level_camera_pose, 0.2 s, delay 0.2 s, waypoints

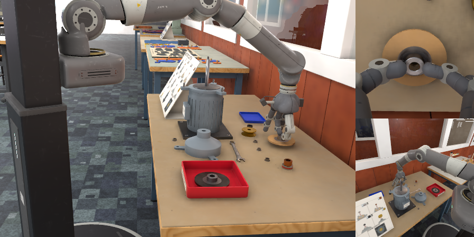R 420 456 1239, 0 100 0, -7 0 100, 22, tips 0 -24 158, 30 100 175, 0 21 160, -30 99 175. Base. Camera 488, 1 31 95, 100 -4 0
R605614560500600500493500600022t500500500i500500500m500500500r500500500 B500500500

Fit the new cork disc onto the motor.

R605606560500600500492500600008t500512493m500482491 B500500499
